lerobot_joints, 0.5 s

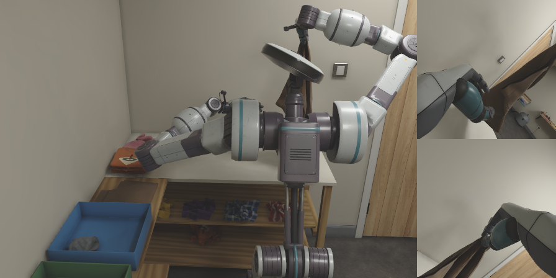R joints 155 41 -84 115 61 -96 63, 674 -108 1490, 50 -24 -83, 86 5 51, 0, tips 21 49 154, 29 68 155, 5 63 154. L joints 62 57 -33 117 111 -36 36, 650 97 1129, -23 -94 -27, -96 26 -7, 41, tips 21 -27 153, 30 -89 154, 6 -88 154. Torso joints 447. Base. Camera -1295 240 1815, 91 6 -41, 6 -100 0
{"right_j1.pos": 154.5, "right_j2.pos": 40.6, "right_j3.pos": -83.6, "right_j4.pos": 115.1, "right_j5.pos": 60.7, "right_j6.pos": -96.2, "right_j7.pos": 63.0, "right_grip.pos": 0, "right_thumb_x.pos": 21.4, "right_thumb_y.pos": 49.3, "right_thumb_z.pos": 154.3, "right_index_x.pos": 29.0, "right_index_y.pos": 68.2, "right_index_z.pos": 155.4, "right_middle_x.pos": 5.3, "right_middle_y.pos": 62.5, "right_middle_z.pos": 154.4, "left_j1.pos": 61.8, "left_j2.pos": 56.8, "left_j3.pos": -33.2, "left_j4.pos": 116.7, "left_j5.pos": 111.3, "left_j6.pos": -36.1, "left_j7.pos": 36.3, "left_grip.pos": 34, "left_thumb_x.pos": 21.5, "left_thumb_y.pos": -27.3, "left_thumb_z.pos": 153.0, "left_index_x.pos": 29.7, "left_index_y.pos": -88.7, "left_index_z.pos": 154.5, "left_middle_x.pos": 5.9, "left_middle_y.pos": -88.2, "left_middle_z.pos": 154.3, "t1.pos": 447.4, "forward.pos": 0.0, "left.pos": 0.0, "turn_left.pos": 0.0}

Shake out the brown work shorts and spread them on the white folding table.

{"right_j1.pos": 154.6, "right_j2.pos": 40.6, "right_j3.pos": -83.5, "right_j4.pos": 115.1, "right_j5.pos": 60.8, "right_j6.pos": -96.3, "right_j7.pos": 63.0, "right_grip.pos": 0, "right_thumb_x.pos": 25.3, "right_thumb_y.pos": 86.2, "right_thumb_z.pos": 137.7, "right_index_x.pos": 28.8, "right_index_y.pos": 44.2, "right_index_z.pos": 144.6, "right_middle_x.pos": 6.7, "right_middle_y.pos": 51.2, "right_middle_z.pos": 148.1, "left_j1.pos": 73.5, "left_j2.pos": 51.8, "left_j3.pos": -37.8, "left_j4.pos": 110.4, "left_j5.pos": 110.2, "left_j6.pos": -47.1, "left_j7.pos": 41.7, "left_grip.pos": 34, "left_thumb_x.pos": 21.4, "left_thumb_y.pos": -27.5, "left_thumb_z.pos": 153.0, "left_index_x.pos": 29.6, "left_index_y.pos": -88.7, "left_index_z.pos": 154.1, "left_middle_x.pos": 5.9, "left_middle_y.pos": -88.8, "left_middle_z.pos": 154.3, "t1.pos": 447.6, "forward.pos": 0.0, "left.pos": 0.0, "turn_left.pos": 0.0}
